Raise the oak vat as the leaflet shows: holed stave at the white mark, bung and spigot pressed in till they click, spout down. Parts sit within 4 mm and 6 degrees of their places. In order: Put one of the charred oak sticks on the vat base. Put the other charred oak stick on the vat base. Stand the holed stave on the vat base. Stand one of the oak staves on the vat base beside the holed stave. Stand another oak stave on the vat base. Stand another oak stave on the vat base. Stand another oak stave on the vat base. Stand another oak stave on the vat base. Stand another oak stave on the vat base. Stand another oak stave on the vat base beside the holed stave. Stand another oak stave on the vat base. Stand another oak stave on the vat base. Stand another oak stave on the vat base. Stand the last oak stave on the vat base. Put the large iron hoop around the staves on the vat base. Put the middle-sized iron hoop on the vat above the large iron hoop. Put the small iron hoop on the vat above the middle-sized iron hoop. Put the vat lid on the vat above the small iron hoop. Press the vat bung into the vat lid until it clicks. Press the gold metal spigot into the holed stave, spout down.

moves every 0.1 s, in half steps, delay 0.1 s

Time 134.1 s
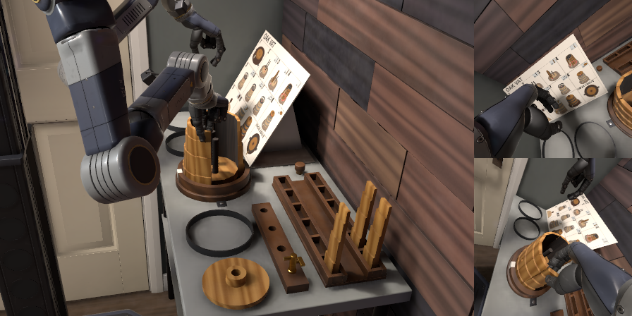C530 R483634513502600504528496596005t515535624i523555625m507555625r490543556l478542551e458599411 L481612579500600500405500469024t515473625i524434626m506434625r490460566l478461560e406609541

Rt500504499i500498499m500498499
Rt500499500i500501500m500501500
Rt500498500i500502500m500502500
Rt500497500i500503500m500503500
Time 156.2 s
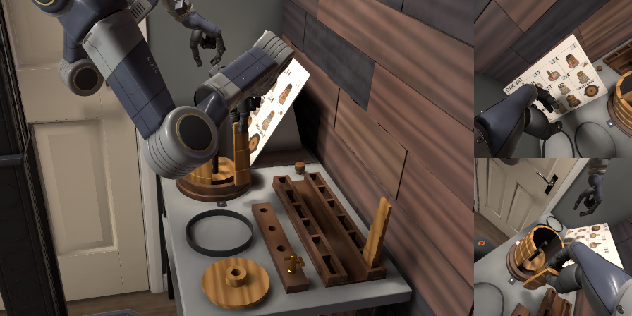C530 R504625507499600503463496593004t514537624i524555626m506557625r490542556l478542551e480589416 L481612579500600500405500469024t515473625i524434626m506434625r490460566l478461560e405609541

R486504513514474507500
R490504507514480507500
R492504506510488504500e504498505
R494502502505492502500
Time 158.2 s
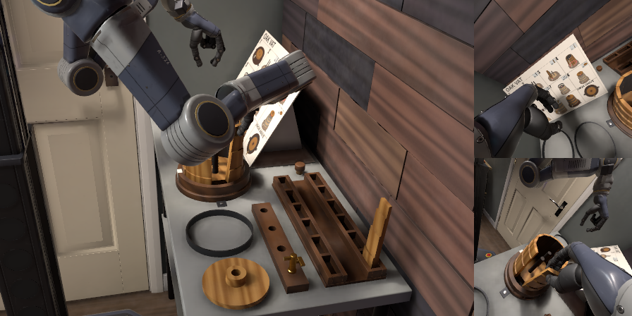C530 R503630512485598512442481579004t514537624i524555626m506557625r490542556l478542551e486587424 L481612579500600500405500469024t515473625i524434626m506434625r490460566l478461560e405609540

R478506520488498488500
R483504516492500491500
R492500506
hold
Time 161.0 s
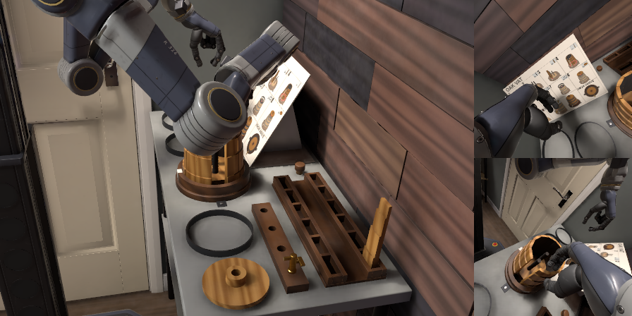C530 R502623514497600500446498584024t515527624i524566626m506566625r490540566l478540559e491583426 L481612579500600500405500469024t515473625i524434626m506434625r490460566l478461560e405609540

R546496454498536501500
R548500454499538498500l501499501
R548500454499538498500e476504464
R546500454499536498500e480502467
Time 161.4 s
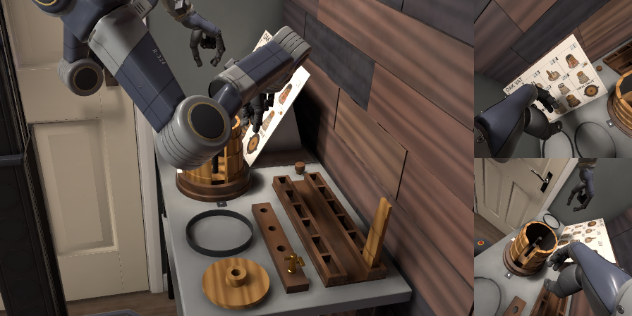C530 R513623504497600501472499596024t515527624i524566626m506566625r490540566l479539560e485585417 L481612579500600500405500469024t515473625i524434626m506434625r490460566l478461560e405609540

R546500454499536498500
R546500454500536500500
R546500454500538500500
R546500454497538499500
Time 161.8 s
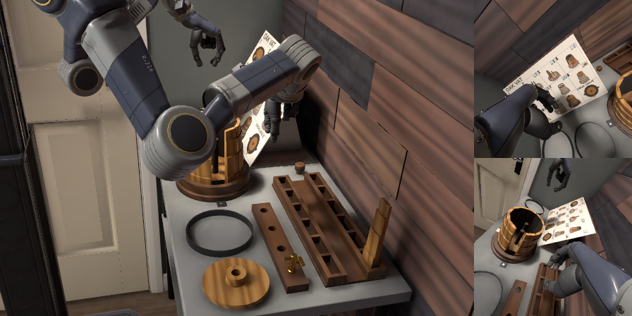C530 R524623494498600501500499600024t515527624i524566626m506566625r490540566l479539560e480586411 L481612579500600500405500469024t515473625i524434626m506434625r490460566l478461560e406609541

R547500456497536499500
R547500456499536498500
R546500454499538498500e487498486
R546500454500538500500
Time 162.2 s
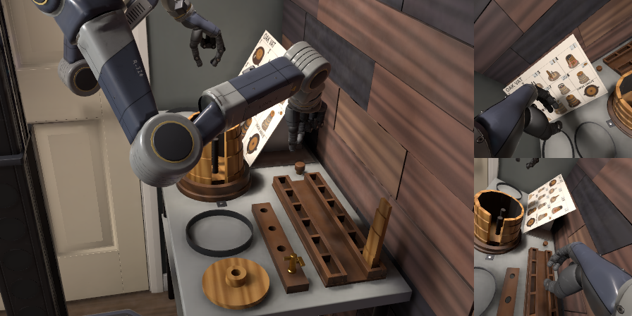C530 R535623484498600501528499596024t515527624i524566626m506566625r490540566l479539560e476587408 L481612579500600500405500469024t515473625i524434626m506434625r490460566l478461560e406609541

R546500454500536500500
R546500454499536498500
R546500454499538498500
R547500456499538498500
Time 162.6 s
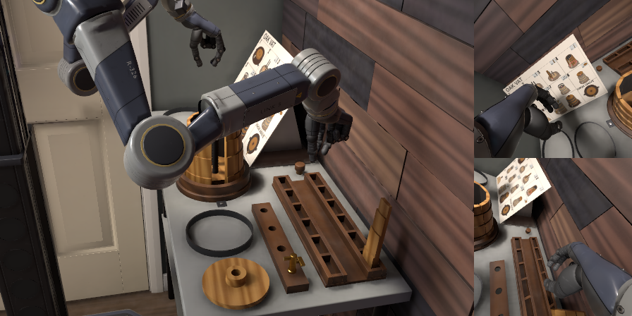C530 R546623474499600501554500584024t515527624i524566626m506566625r490540566l479539560e473587405 L481612579500600500405500469024t515473625i524434626m506434625r490460566l478461560e405609541

R547498456497536499500
R546498454497536499500e508492494
R546500454499536498500e509492496
R548500454499538498500
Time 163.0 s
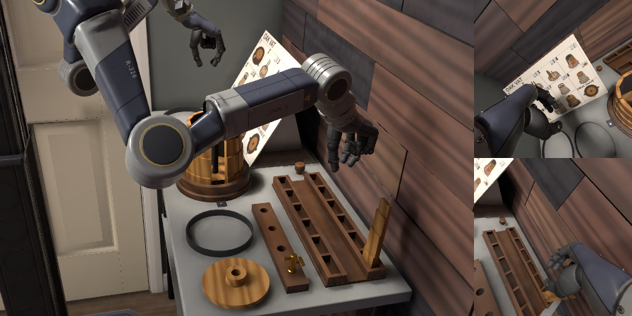C530 R557624464499600501576500565024t515527624i524566626m506566625r490540566l479539560e474587405 L481612579500600500405500469024t515473625i524434626m506434625r490460566l478461560e406609541

R547498456499538498500
R545498457499536498500
R545500457499536498500
R541510459497534499500
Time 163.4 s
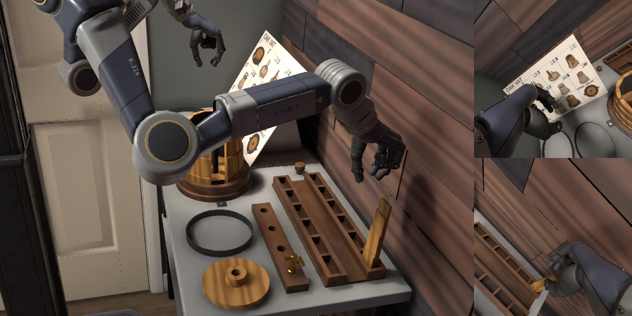C530 R568624454500600501591500541024t515527624i524566626m506566625r490540566l479539560e476586405 L481612578500600500405500469024t515473625i524434626m506434625r490460566l478461560e406609541

R537518465497530499500
R523522477499520498500
R508522492
R497514499
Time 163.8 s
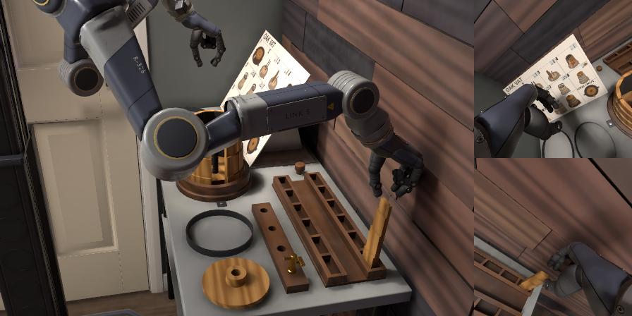C530 R575628447500600500597500523024t515527624i524566626m506566625r490540566l479539560e479585408 L481612578500600500405500469024t515473625i524434626m506434625r490460566l478461560e406609541

R496504502500500500500
hold
hold
R496506502e501496497
R496514500
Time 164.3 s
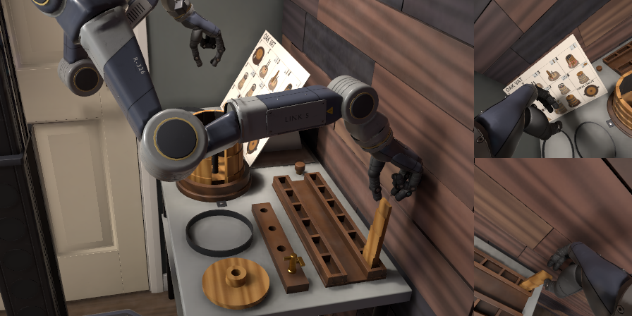C530 R575630447500600500597500523024t515527624i524566626m506566625r490540566l479539560e478586408 L481612578500600500405500469024t515473625i524434626m506434625r490460566l478461560e406609541

R496522500
R496530502498502501500t500505500i500494500m500496500
R497526503
R496516502t500505500i500493499m500495500
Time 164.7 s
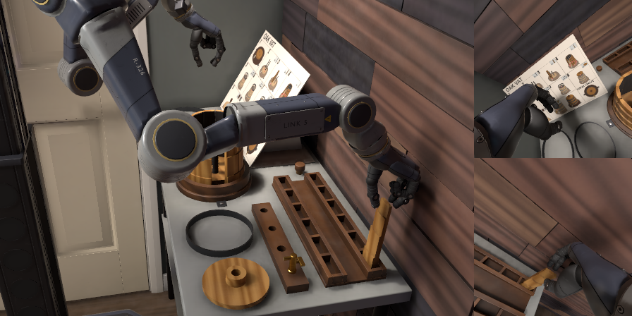C530 R574635447500600500597500523022t515528625i524565626m506565625r490540566l479539560e478587409 L481612578500600500405500469024t515473625i524434626m506434625r490460566l478461560e405609541

R498508501t500505500i500493499m500495500
Rt500505500i500494500m500495500
Rt500505500i500495500m500495500
Rt500500499i500501500m500495500
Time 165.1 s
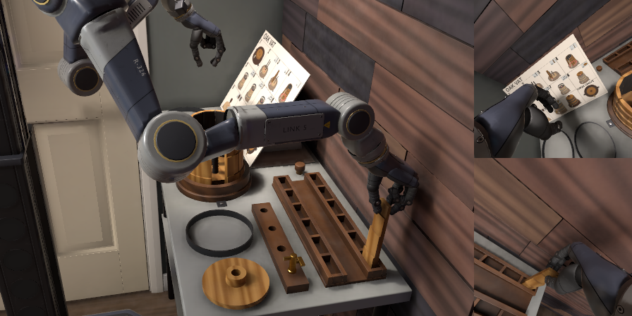C530 R575637447500600500597500522008t515534625i524557626m506559625r490540566l479539560e477587409 L481612579500600500405500469024t515473625i524434626m506434625r490460566l478461560e405609541

Rt500503499i499497499m500499500
Rt501510497i499495498m500498498r500500499l500500499
Rt501517495i498492497m500496497r500500497l500500497
R496496502t502519493i498490496m499493496l501500497
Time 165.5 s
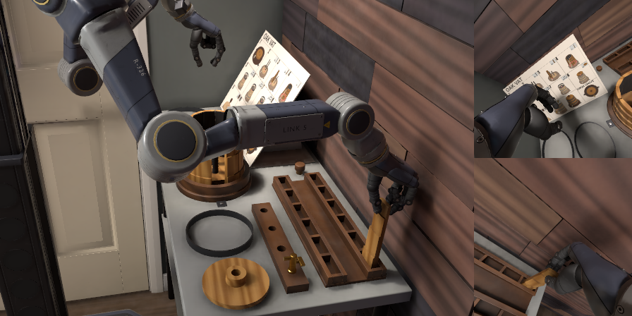C530 R575637447500600500597500522006t515535625i524555626m506557625r490540566l479539560e477587409 L481612578500600500405500469024t515473625i524434626m506434625r490460566l478461560e405609541

R496486502i498491497r500500497
R496472500m499492496r500500497l501501497
R496454502t502517494r500500497
R493442505500496500500i498490496r500500497l500500498
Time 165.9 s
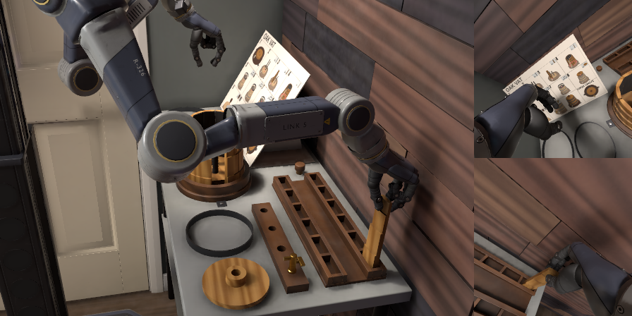C530 R574635447500600500597500522004t515537624i524555626m506557625r490540562l480539556e477587409 L481612579500600500405500469024t515473625i524434626m506434625r490460566l478461560e405609541

R478450516500488500500r500500497l500500498
R462470527500480500500e489498485
R445486540500472500500r500501497l500501498e481504486
R438494548500466500500
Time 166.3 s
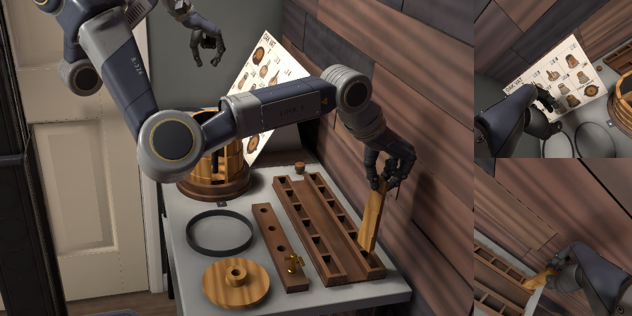C530 R570625451500600500595500531004t515536624i524555625m506557625r491540559l479540553e477586406 L481612578500600500405500469024t515473625i524434626m506434625r490460566l478461560e405609541

R435500551501464502500
R434500550501464502500t503517494r499501499l500501499
R434498550500464500500
R434498550500464500500
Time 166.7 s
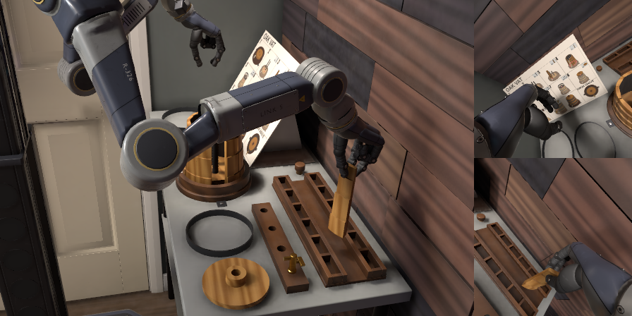C530 R556625461500600500584500555004t515536624i524555625m506557625r490541557l479541552e471589405 L481612578500600500405500469024t515473625i524434626m506434625r490460566l478461560e405609541

R436498549501464502500r500502499l500501500e490504496
R434500550501466502500e492502497
R434498550500466500500
R434498550500464500500
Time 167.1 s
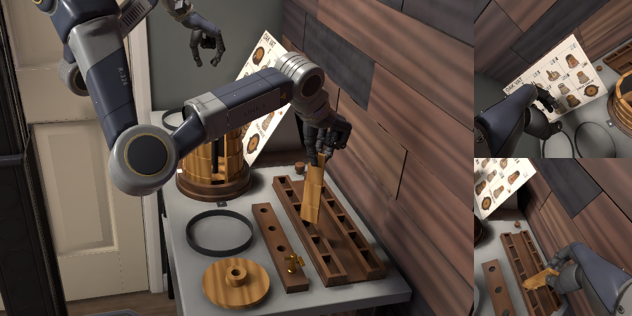C530 R542625472500600500566500575004t515536624i524555625m506557625r490543556l478542551e467591405 L481612579500600500405500469024t515473625i524434626m506434625r490460566l478461560e405609541

R435498547501464502500
R433500548501466502500
R434500550500466500500
R434498550500464500500
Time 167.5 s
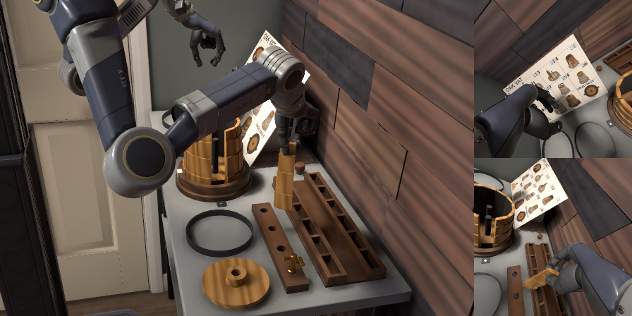C530 R528625483500600500543500590004t515536624i524555625m506557625r490543556l478542551e466592406 L481612579500600500405500469024t515473625i524434626m506434625r490460566l478461560e405609541

R433498548501464502500e515496505
R433498548501464502500e518494506
R435498547500466500500e517498510
R436500544503466501500
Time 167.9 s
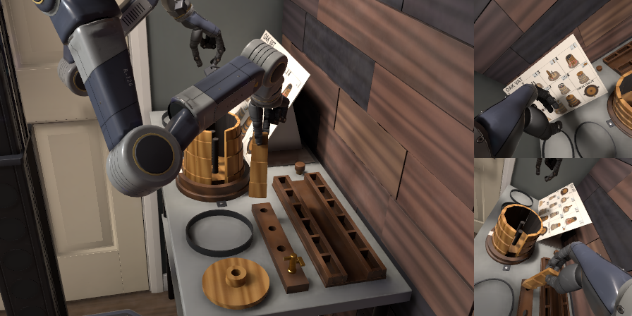C530 R514625494500600500517500599004t515536624i524555625m506557625r490543556l478542551e468592407 L481612579500600500405500469024t515473625i524434626m506434625r490460566l478461560e405609541

R440502532509466501500
R446504521513468501500
R455506512516474502500
R463506505517480504500
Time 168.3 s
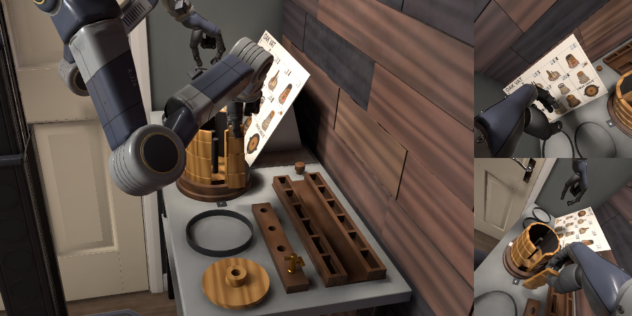C530 R501625502499600505491495599004t515536624i524555625m506557625r490543556l478542551e468593409 L481612579500600500405500469024t515473625i524434626m506434625r490460566l478461560e406609541

R475504502514484503500
R483502501509490501500
R489502500504494500500
R494500500503496501500
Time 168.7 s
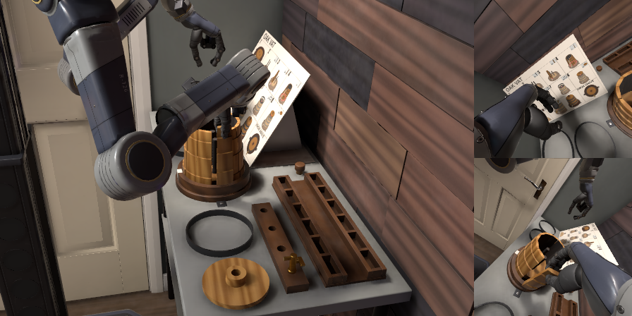C530 R495626503497599515479485597004t515536624i524555625m506557625r490543556l478542551e463595408 L481612579500600500405500469024t515473625i524434626m506434625r490460566l478461560e406609541

R496500500
hold
hold
hold
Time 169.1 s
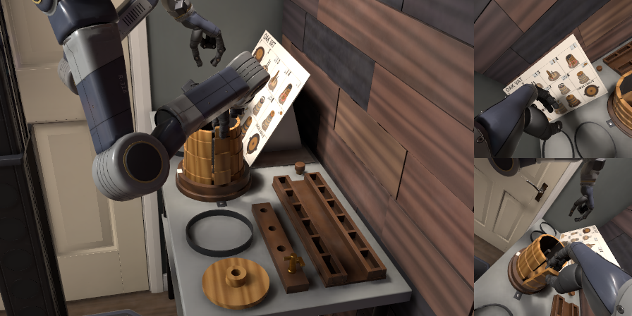C530 R494627503496599516478483596004t515536624i524555625m506557625r490543556l478542551e462596408 L481612579500600500405500469024t515473625i524434626m506434625r490460566l478461560e406609541

R497498508502508504500
R494500518502516506500
R492502523i497490496m500493497
R492502523500504500500
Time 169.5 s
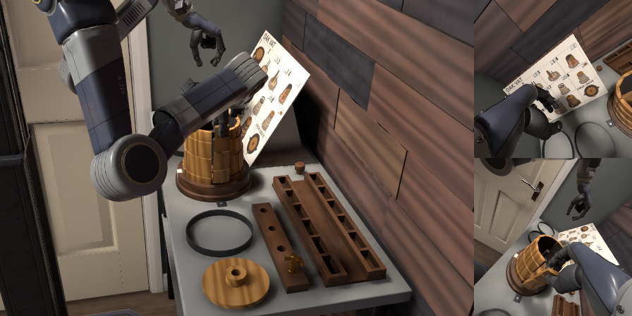C530 R494627505495598517484482597004t515536624i524555625m506557625r490543556l478542551e461597410 L481612579500600500405500469024t515473625i524434626m506434625r490460566l478461560e406609541

R495506513
R497508503
R497506499
R498504496
